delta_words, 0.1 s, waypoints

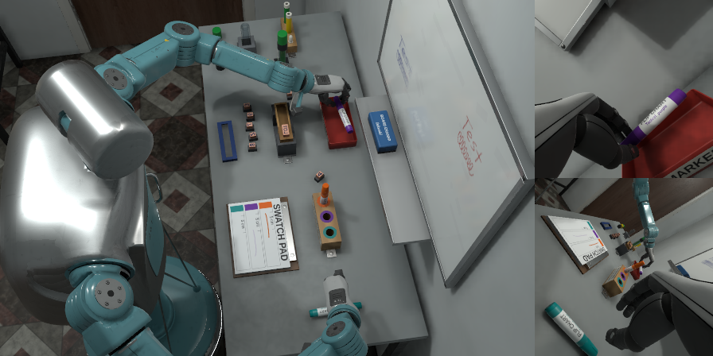R 131 1220 401, 25 94 23, -16 -19 97, 30, tips 15 24 125, 21 70 126, 4 69 126. L 166 1267 996, 30 94 13, -92 32 -22, 12, tips 15 -33 124, 21 -61 125, 4 -60 126. Base. Camera 1326, -3 86 51, 100 3 0

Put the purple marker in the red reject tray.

R away 1t500500500i500500500m499500500 L right 2 down 1 away 3 tipaway 0 close 12t501485494i500509497m500506498 B500500500
